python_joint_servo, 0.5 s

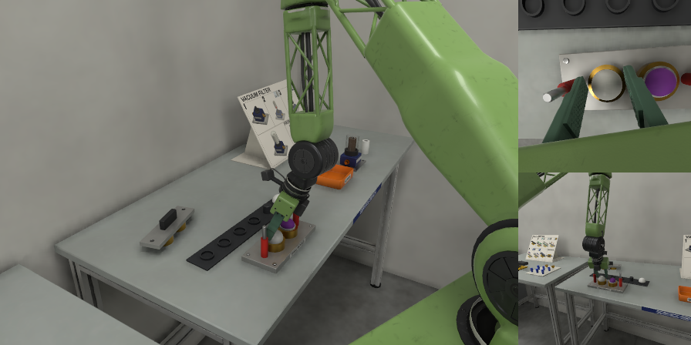R joints 9 50 141 -31 -33 -16, 655 -27 59, 34 23 -91, 58 -81 1, 49. Torso joints 816. Camera -52 465 611, 77 -49 -41, -54 -84 0
arm.servo_j([0.160, 0.879, 2.455, -0.540, -0.579, -0.275])
arm.gripper.move(0.049)
torso.move(0.816)

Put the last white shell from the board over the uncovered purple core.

arm.servo_j([0.230, 0.838, 2.301, -0.665, -0.436, -0.010])
arm.gripper.move(0.053)
